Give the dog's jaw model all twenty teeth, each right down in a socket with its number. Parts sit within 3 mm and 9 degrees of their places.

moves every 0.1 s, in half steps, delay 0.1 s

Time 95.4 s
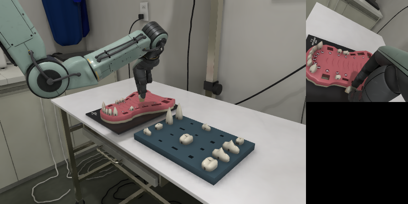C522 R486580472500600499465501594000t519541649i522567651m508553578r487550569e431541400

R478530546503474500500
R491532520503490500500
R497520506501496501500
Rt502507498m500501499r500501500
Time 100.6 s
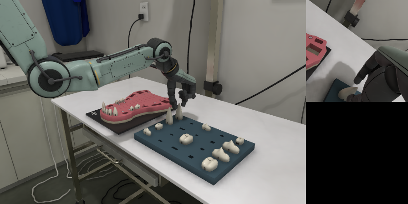C522 R524593465500600500576501564014t519532649i520580650m508552589r487549580e431542399

R500536500t500506500i501493500
R500530500
R500516500t500505500i501493500
Rt500505500i501493500
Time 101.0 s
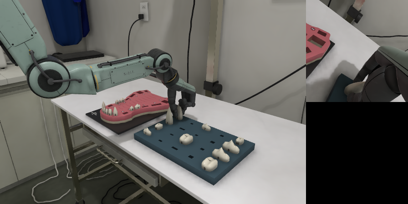C522 R525601465500600500576501565007t519537649i521574651m508552589r487549580e431542399

Rt500504499i500495499
Rt501507498i501492497m500500497r500500497
Rt501508497m500500496r500500496
Rt501505498i501496498
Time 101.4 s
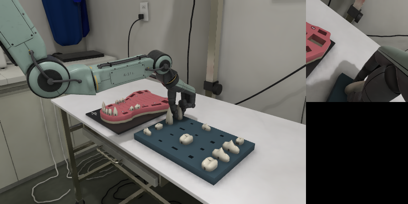C522 R525601465500600500576500564006t519538649i521572651m508552589r487549579e430542399

R500498500m500500496r500500497
R500480500m500500496r500500497
R499460501501500499500m500500496r500501497
R494438503501496499500
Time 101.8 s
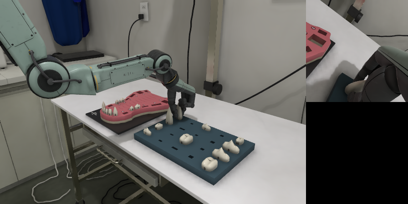C522 R524600465500600500576500564006t520538648i521573650m508553583r487549574e430542399

R484424504500490500500
R463426514499478501500t501506499i501494499m500500498r500501498
R440442522499462501500t501507498i501493498m500501497r500501497
R423460527500452500500t501508498i501492498
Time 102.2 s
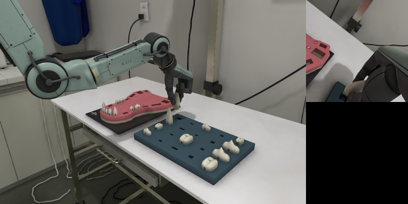C522 R520585467501600500571500571006t520538648i521573650m508553581r487550572e429542398

R413476532500446500500t501509498i501491497m500501497r500501497
R411486532500444503500t501510498i501490497
R412492533500442503500m500500498
R412498533500442503500t501510497
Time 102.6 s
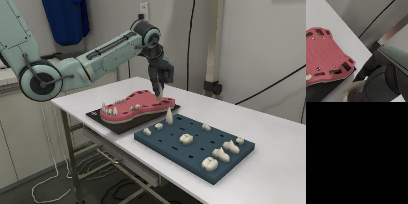C522 R502579473501600500539499592006t520538649i521572650m508554577r487551568e425543397

R411500534500444503500m500500499
R409500533500444503500
R411500532500442503500
R411502532500442503500
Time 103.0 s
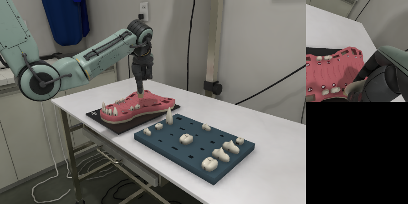C522 R483578480501600500497500600006t520538648i521572650m508554576r487551568e423544399

R412502533500444503500
R412502533501444501500
R412502533500444500500
R419510529499450501500
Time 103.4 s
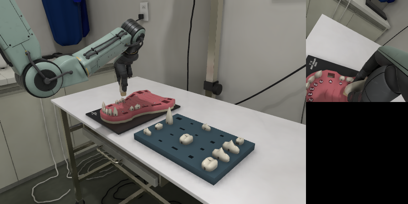C522 R464579487501600500456500590006t520538648i521572650m508554576r487551568e423543403

R435522525500458503500
R459532515500474503500
R482532507501488501500
R494520500
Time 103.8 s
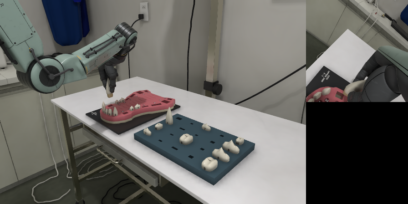C522 R450583492501600499431501573006t520538648i521572650m508554576r487551568e422542408

Rt500506499i501493498
R500500500t500504499i501496499m500500501
Rm500499503r500499502
R500502500
